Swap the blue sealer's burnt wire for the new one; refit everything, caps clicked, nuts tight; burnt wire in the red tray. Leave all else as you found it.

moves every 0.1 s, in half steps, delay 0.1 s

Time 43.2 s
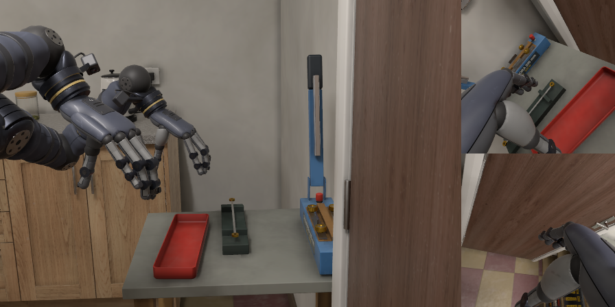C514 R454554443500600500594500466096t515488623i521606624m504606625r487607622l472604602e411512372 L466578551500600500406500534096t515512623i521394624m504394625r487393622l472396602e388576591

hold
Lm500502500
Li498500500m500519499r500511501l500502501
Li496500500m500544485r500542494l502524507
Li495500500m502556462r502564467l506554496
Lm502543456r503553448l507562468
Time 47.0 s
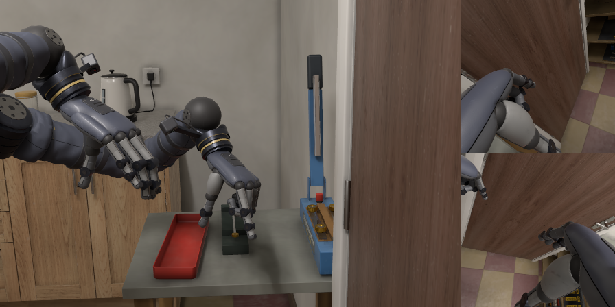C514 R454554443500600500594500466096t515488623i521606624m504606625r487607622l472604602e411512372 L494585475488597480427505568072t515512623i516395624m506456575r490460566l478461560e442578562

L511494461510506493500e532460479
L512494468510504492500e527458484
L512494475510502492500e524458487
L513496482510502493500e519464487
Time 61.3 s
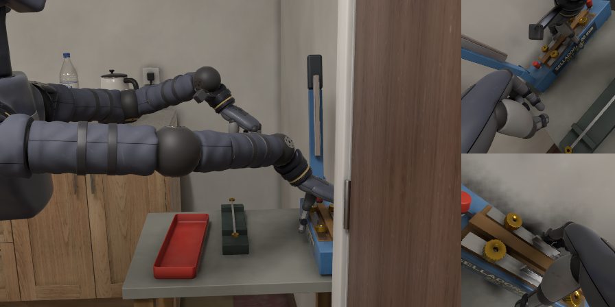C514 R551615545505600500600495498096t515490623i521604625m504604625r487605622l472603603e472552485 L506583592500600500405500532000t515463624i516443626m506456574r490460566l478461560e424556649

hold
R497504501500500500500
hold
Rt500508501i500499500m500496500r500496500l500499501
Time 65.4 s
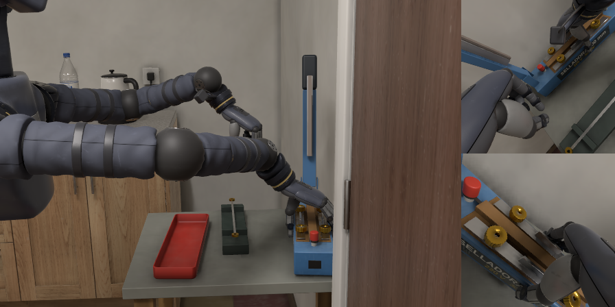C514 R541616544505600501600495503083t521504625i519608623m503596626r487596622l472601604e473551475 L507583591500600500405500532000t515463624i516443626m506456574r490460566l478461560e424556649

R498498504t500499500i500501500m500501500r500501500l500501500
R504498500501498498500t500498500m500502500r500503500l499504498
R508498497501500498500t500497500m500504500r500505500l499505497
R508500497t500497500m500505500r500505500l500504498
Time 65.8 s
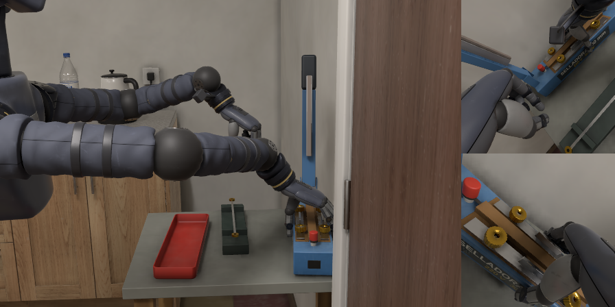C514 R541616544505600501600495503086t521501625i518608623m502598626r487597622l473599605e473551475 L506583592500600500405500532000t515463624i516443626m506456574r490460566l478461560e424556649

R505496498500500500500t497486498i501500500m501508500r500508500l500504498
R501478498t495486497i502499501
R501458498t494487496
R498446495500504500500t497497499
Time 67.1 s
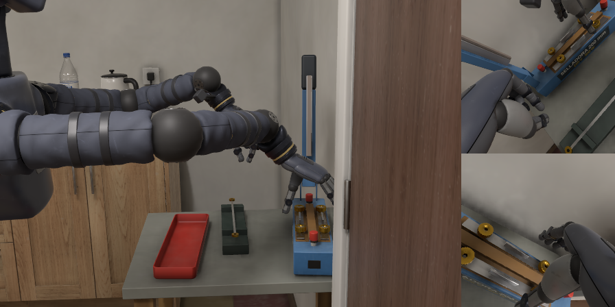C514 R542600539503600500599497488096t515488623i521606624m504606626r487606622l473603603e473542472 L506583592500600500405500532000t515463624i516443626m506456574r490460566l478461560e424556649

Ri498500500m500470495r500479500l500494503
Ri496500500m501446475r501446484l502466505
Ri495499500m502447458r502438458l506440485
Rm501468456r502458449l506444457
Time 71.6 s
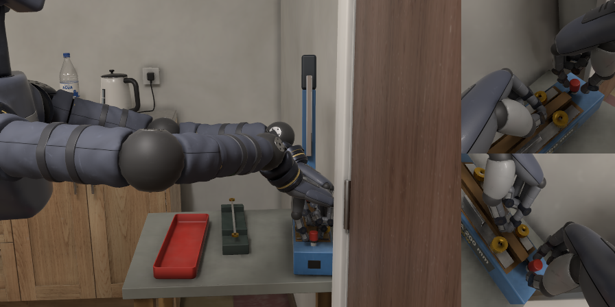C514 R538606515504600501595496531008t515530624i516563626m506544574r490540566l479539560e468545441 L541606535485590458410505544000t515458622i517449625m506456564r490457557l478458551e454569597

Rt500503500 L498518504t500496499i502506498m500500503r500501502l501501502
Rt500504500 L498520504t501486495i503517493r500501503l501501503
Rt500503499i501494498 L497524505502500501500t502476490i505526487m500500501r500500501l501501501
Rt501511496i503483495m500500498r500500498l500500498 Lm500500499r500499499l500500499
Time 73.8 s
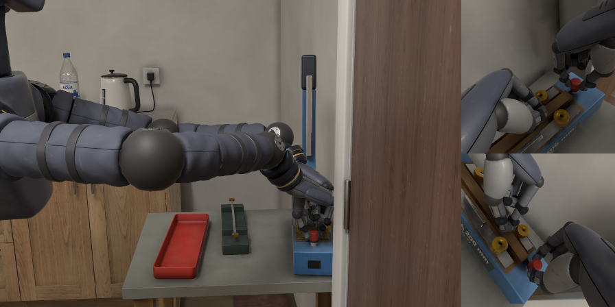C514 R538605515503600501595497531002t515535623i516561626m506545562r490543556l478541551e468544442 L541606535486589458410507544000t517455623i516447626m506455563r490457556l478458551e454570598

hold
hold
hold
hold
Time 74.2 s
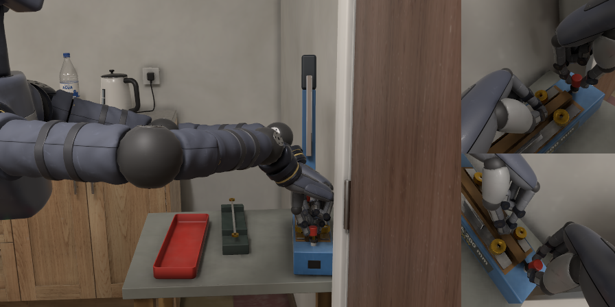C514 R538603515504600501595496531003t515535624i516560626m506545562r490543556l478541551e468544441 L541606535486590458410507543000t517455623i516447626m506455563r490457556l478458551e454570598

R507506499t505524490l500501500
R509506500
R506506501
hold
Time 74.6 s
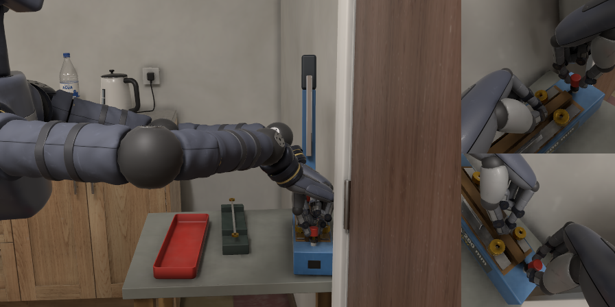C514 R539603515504600501595496531003t516535624i516560626m506545562r490543556l478542550e468544442 L541606535486590458410507543000t517455623i516447626m506455563r490457556l478458551e454570598

hold
L501514498
Rt503520493i503477491 L502502496t501483492i504524489m500500501r500500501l501501501
Rt503517494i503480492 L503480499504500502500t500499498i501506497m500501505r500500503l500500503
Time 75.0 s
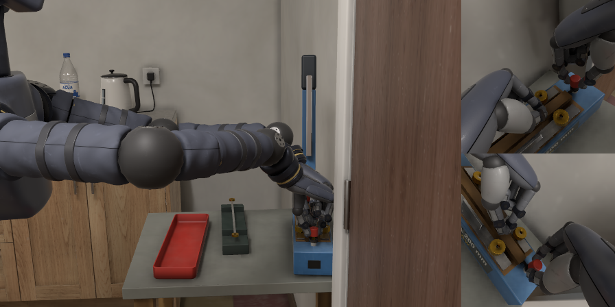C514 R539604515504600501595496531003t516535624i516560626m506545562r490543556l478542551e468544442 L541606535486590458410506543000t516455623i516447626m506455563r490457556l478458551e454570598

Rt502515495i502483494 L503458512511500496500t500515501i499489499m500502508r500502508l501502507
Rt501514495i502485494 L504456548530496487500t500518501i498485499m500500506r500502506l501502507e500460542
Rt501513496i502486495 L505470584551492480500m500500503e497454558
Ri502487495 L508482603563492474500m500500502r500500502e493456558
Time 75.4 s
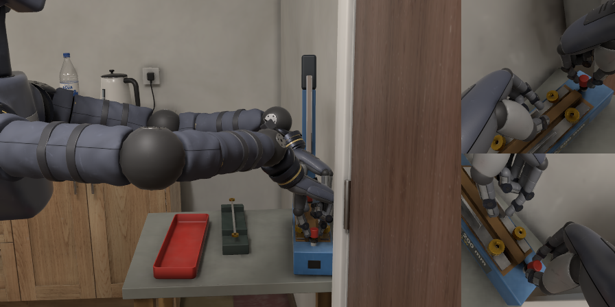C514 R539604515503600501595496531004t517533624i516559625m506545562r490543556l478542551e468544442 L542599543492596474409504542007t515469624i516438625m506456570r490459563l479460558e454564602

Rt501512497i502488496 L509490604564492472500m500500502r500500502l500500501
R501494498t500512496 L508494601563490474500m500500502r500500502
R500486500i502489496 L507496594559490477500m500500502r500500502
R500482500t500512496 L506506573546494482500m500500502
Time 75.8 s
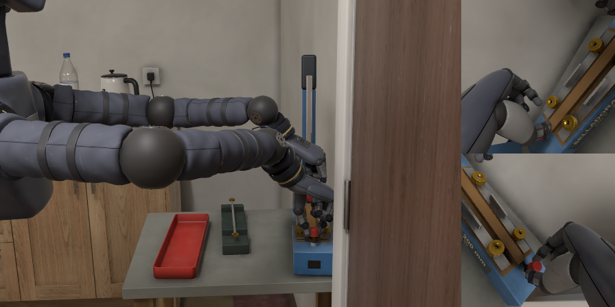C514 R539603515503600501595497531004t517533624i516559625m506545562r490543556l478542551e468544442 L545597567512597521407504537015t515474624i515433625m506456572r490459565l479461559e452556613

R500482500 L505514546530496487500
R500484500t501511497 L502512521515498496500
R496486500 L500504504
R478500505502498501500
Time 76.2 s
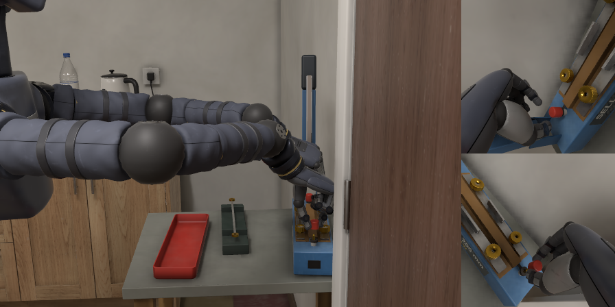C514 R539599515503600501595497531004t516533624i516560625m506545562r490543556l478542551e468542441 L546599577518590540407503536015t515475624i515432625m506456574r490459566l479461559e451556616

R457514513502494501500
R430528523500492500500
R412540528498492499500
R413554526500492500500
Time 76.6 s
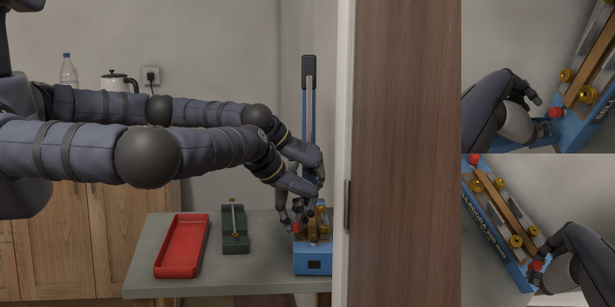C514 R527603519504600501593496535004t516533624i516560625m506545562r490543556l478542551e467543438 L546599577518590540407503536015t515475624i515432625m506456574r490459566l479461559e451556616

R428564522500492500500
R459570512
R488566503
R500550500
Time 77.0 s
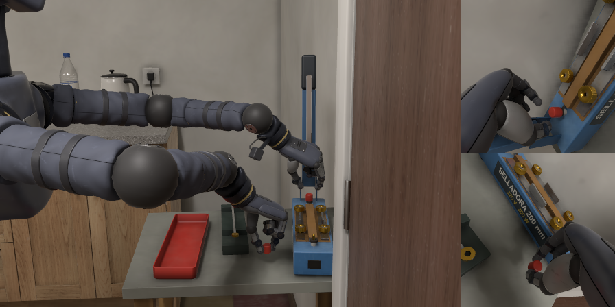C514 R515617523504600501592496539004t516533624i516560625m506545562r490543556l478542551e466549437 L546598577518590540407503536015t515475624i515432625m506456574r490459566l479461559e451556616

R500532500
R499514502
Ri501490497
R500506500
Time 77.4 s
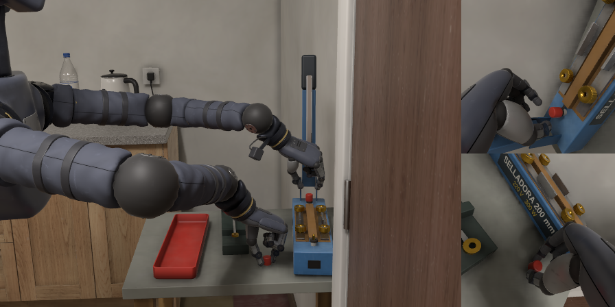C514 R515622523504600501592496539004t516533624i516560625m506545562r490543556l478542551e466553438 L545598577518590540407503536015t515475624i515432625m506456574r490459566l479461559e451556616

hold
hold
hold
Rt501505499i501494499
Rt500499500i500499500
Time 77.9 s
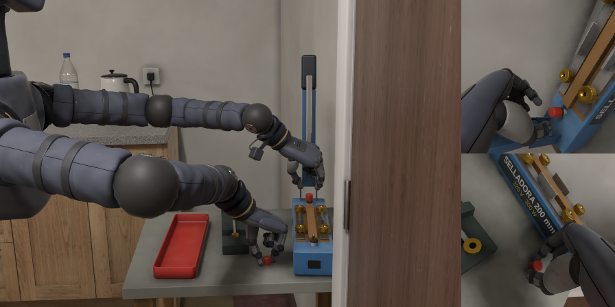C514 R515622523504600501592496539004t515533624i516560625m506545562r490543556l478542551e466553438 L545598577518590540407503536015t515475624i515432625m506456574r490459566l479461559e451556616

Rt500498500i500501500
Rt500497500i500502499
Rt500496500i500503499
Rt500493500i499506499m500500502r500499502l500499501
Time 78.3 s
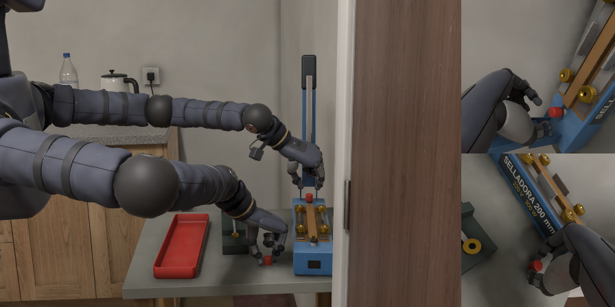C514 R515622523504600501592496539006t515532624i515562626m506545562r490543556l478542551e466553438 L546599577518590540407503536015t515475624i515432625m506456574r490459566l479461559e451556616

Rt500492501m500497504r500496504l501497503
Rt500490501i500504500m500499505r500499505l500498504
Rt500490501m500499508r500497505l501498506
Rr500500506
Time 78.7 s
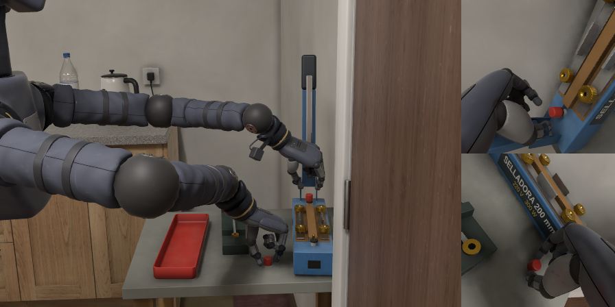C514 R515622523504600502592496539011t515529623i515568625m506543566r490541559l478540553e466553438 L546599577518590540407503536015t515475624i515432625m506456574r490459566l479461559e451556616

R498492499t500492501i500499500m500500505l501500504
R498466499t500493502
R502432501502498501500t500500501m500500502r500500502l500500502
R507404503t500505500m500500502
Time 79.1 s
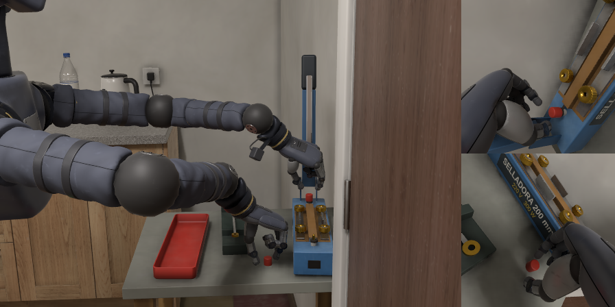C514 R515619523503600501592496539020t515520624i515568625m506543572r490540565l479539558e466552438 L546599577518590540407503536015t515475624i515432625m506456574r490459566l479461559e451556616

R529406513507494503500
R564436534516488508500
R592466549522484510500
R600484555524482511500
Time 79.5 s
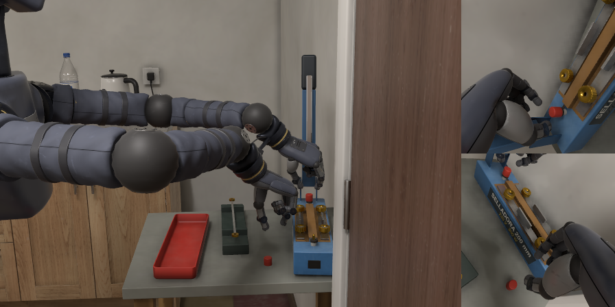C514 R522601527500600508590496544016t515525624i515568625m506543574r490540566l478539560e467544439 L545598577519590540407503536015t515475624i515432625m506456574r490459566l479461559e451556616

R588496547522484510500
R565504535517488506500
R537508519512494503500
R514506509
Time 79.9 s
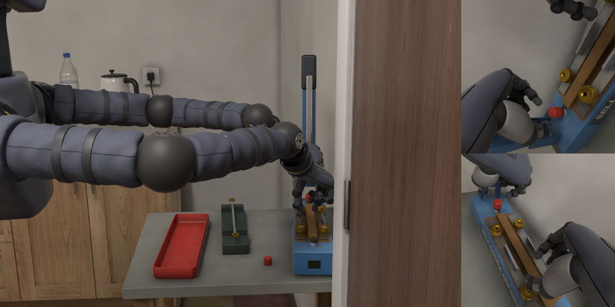C514 R539599537491597521585496553015t515525624i515568625m506543574r490540566l478539560e471549453 L546599577518590540407503536015t515475624i515432625m506456574r490459566l479461559e451556616

hold
hold
hold
hold
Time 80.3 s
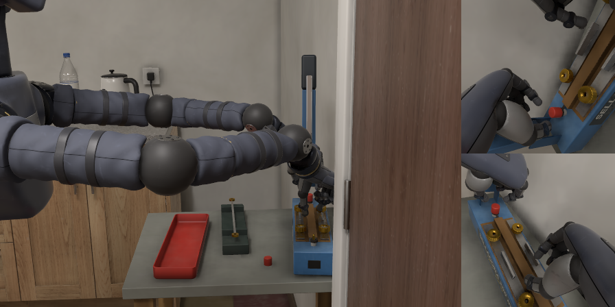C514 R542600539490596525584495554015t515525624i515568625m506543574r490540566l478539560e472551455 L546599577518590540407503536015t515475624i515432625m506456574r490459566l479461559e451556616

hold
R496498498
hold
R498498499
hold
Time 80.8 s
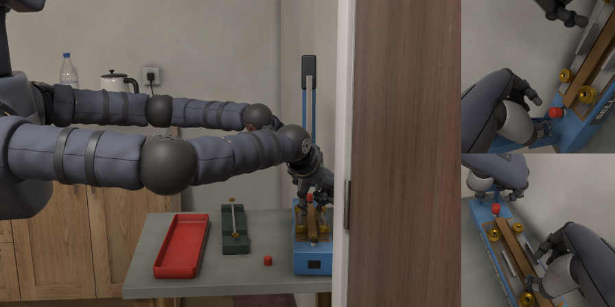C514 R542600538490596525584495554015t515525624i515568625m506543574r490540566l478539560e471550455 L546599577518590540407503536015t515475624i515432625m506456574r490459566l479461559e451556616

hold
R500514500500498500500t500505500i500497500 L500518500
R500530500 L500534500
R500532500i500496500 L500534500
R500522500t500504500i500496500 L500524500e497506501
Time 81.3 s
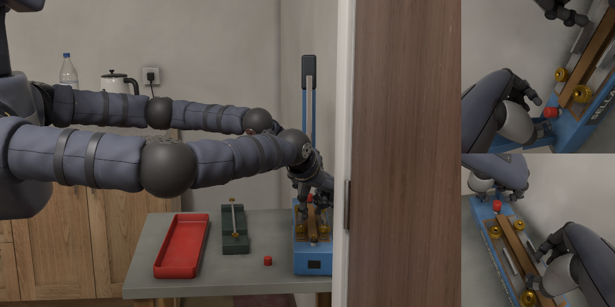C514 R542603538490596524583495555011t515528624i515566625m506543574r490540566l478539560e471552455 L546602577518590540407503536015t515475624i515432625m506456574r490459566l479461559e451558616

R500512500t500504500i500496500 L500512500
Rt499504500i500496500
Rt499505500i500496500
Rt499505500i500496501
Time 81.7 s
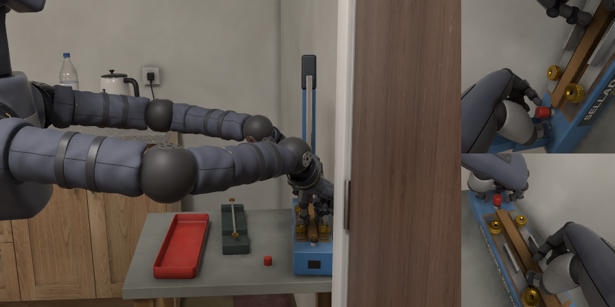C514 R542606538490596524583495555006t516531625i516562625m506543574r490540566l478539560e471554456 L546606577518590540407503536015t515475624i515432625m506456574r490459566l479461559e451558616

Rt500506499i501496500
R500502500t500501499i501495500
Ri501493499 Lt500496500i500502500
L501502498t500495500i500503500
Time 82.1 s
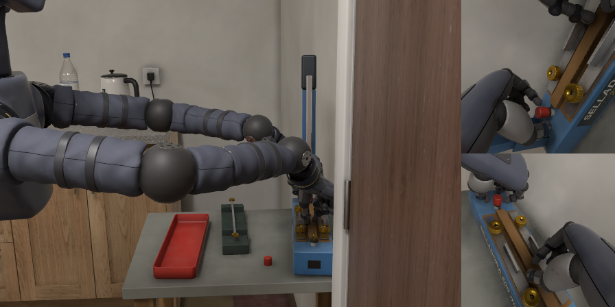C514 R542606538490596525584495555002t516534625i516558626m506543574r490540566l478539560e471554456 L546605577518590540407503536015t515475624i515432625m506456574r490459566l479461559e451558616

R500506500t499503499 Lt500495500
R499508497t500511497i501490496m500500499r500500499l501500499 Lt500495500i500503500
R497510497t501521493i503482492m500500497r500500497l501500497 Lt500496500i500503500
R497514497t502529489i505475487 Lt500496500i500503500
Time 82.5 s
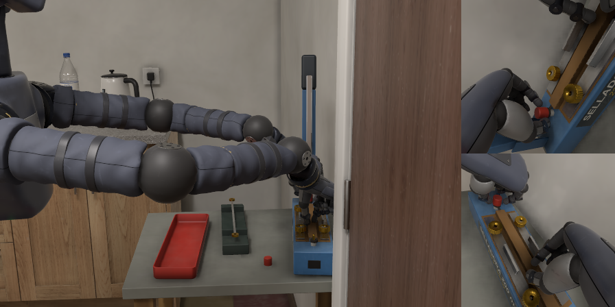C514 R542606538490596525584494555001t516533625i516554626m506543574r490540566l478539559e471554455 L546606577518590540407503536008t515469624i515435625m506456574r490459566l479461559e451559615

R502514496i504482490m500500497r500500497 Lt500501500i500503500
R503516497m500500497r500500497l501501497 Lt500501500i500504501
R503520497t498498501i499505503m500500503r500500503l500500503 Lt500499499i499500500
Rt499506499i500501501m500500503r500500503l500500503 Lt501488497i501509497m500500499r500500499l500500499
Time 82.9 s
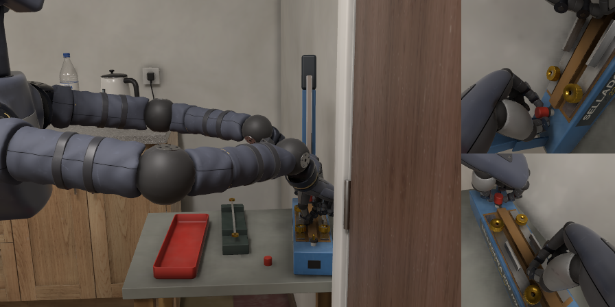C514 R541606538490596525583494555000t517538624i518547623m506543570r490540562l479539556e471554455 L545605576519590540407503536006t515469625i515438626m506456574r490459566l479461559e451559615

Rt500516494i501492496m500500501r500501501l500500501 Lt502480494i503516493m500500497r500500497l500500497
Rt502529488i504482490m500500497r500500497l500500497 Lt501484495i502514495l501500497
Rt502530487i504481489l501500497 Lt501485495i502514495m500500497r500500497
Ri504481490m500500497r500500497l501501498 Lt502484495m500500497r500500497l501499498
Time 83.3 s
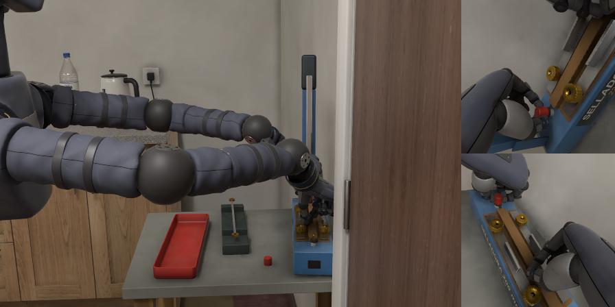C514 R541606538490596525583494555000t516537624i518546623m507543572r490541564l479539557e471554455 L545606577519590540407503536003t515466624i516439625m506456572r490459564l479461557e451559615

Rt502528488m500500497r500500497l501501498 Li503515495m500500497l500500498
Rm500500497l500500498 L504504500t502483494m500500497r500500497l500500498
Rm500500497r500500497l500500498 L506504501i503516494m500500497r500500497l500500498
Rm500500497l500500498 Lt502482494m500500497l500499498
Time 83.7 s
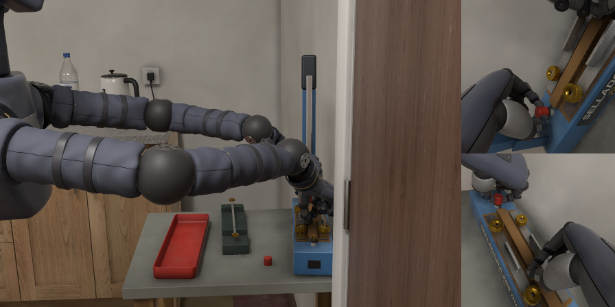C514 R541606538490596525583494555000t517537625i518546623m507543568r490540560l479540555e471554455 L545605577519590540407503536003t515465624i516439625m507456569r490459561l479460555e451559615

Rm500500497r500501498l500501498 Lt502479492i502519492m500500497r500499497l500499498
Rr499501498 Lt503477491i503521492m500500497l500499498
Rm500501498l500501499 Lt503474489i504523490
Rr499501499l500501499 Lm500499498r499499499l500499499
L506502501
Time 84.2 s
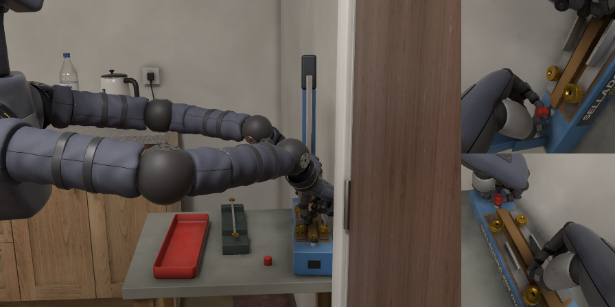C514 R541606538490596525583494555000t517537625i518546623m507544564r490541557l479541552e471554455 L545606577519590540407503536002t515465624i516440625m507456564r491459557l478459551e451559615

Rm500501499r500502499 L506500501r499499499
L506498501
L506496501
L506494501
L507492499
hold
L505490498
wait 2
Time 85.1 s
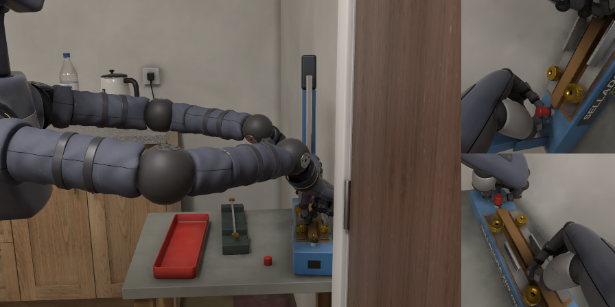C514 R541606538490596525583494555000t517537625i518546623m507545562r490543556l478541551e471554455 L545605577518590540407503536003t516465624i516440625m507455563r490458556l478458551e451558615

L505488498
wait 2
L505488498
L505486498
hold
L503498499
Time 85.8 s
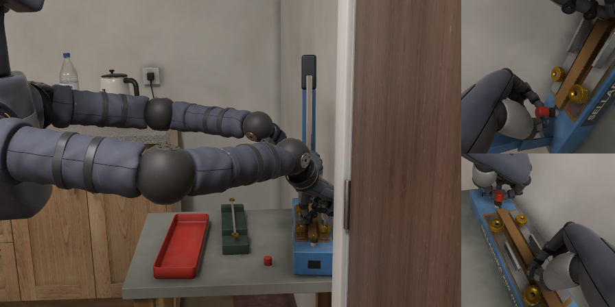C514 R541606538490596525583494555000t517537625i518546623m507545562r490543556l478541551e471554455 L546603577519590540407504536003t516465624i516440625m507455563r490458556l478458551e451558615

Ri504481489
hold
L504504502
hold
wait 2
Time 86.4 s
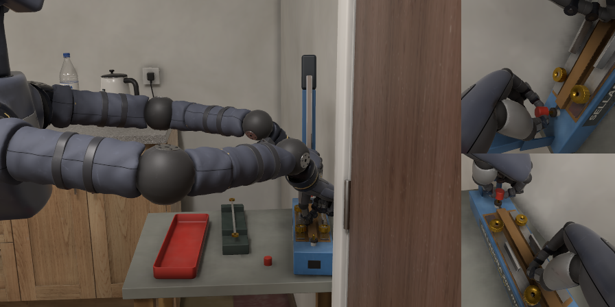C514 R541606538490596525583494555000t517537625i518546623m507545562r490543556l478541551e471554455 L546602577519590540407503536003t515465624i516440625m507455563r490458556l478458551e451557615

hold
L503504499
L503506499
hold
Lt504474489r500499500
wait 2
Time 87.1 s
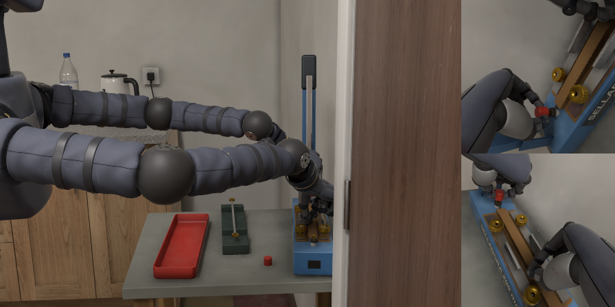C514 R541606538490596525583494555000t517537625i518546623m507545562r490543556l478541551e471554455 L546603576519590540407503536003t515465624i516440625m507455563r490458556l478458551e451557615

R503510499t501525489i503484491m500500501 L504492500t503478491i503518493
R504498502t500511495i501499498m500499505r500498503l500499501 L504484500t502480493i502515495
R504478502t499494499i498515501m500497508r500499505l501498505 L503480499t502483494i502513496
R500458496t498489500i497521502m500499508r500498506l501498508 L500474500t501485495i501512496
